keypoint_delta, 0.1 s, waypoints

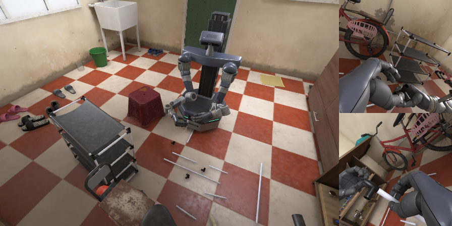R 153 988 976, 94 9 -33, -33 -1 -95, 7, tips 15 35 124, 24 57 125, 5 57 125, -10 43 56, -22 42 51. L 204 898 953, -79 43 43, 52 9 85, 32, tips 15 -24 124, 24 -70 125, 6 -70 125, -10 -40 66, -22 -39 60. Base. Camera 1392, 1 67 74, 100 -1 0

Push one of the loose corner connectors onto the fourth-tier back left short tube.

R486462501498503501504503514t501519493i498492497m501491496r501500500l500500500 L504505500481449507482453496t500500501i500499499m500500500r500500500l500500499 B500500500
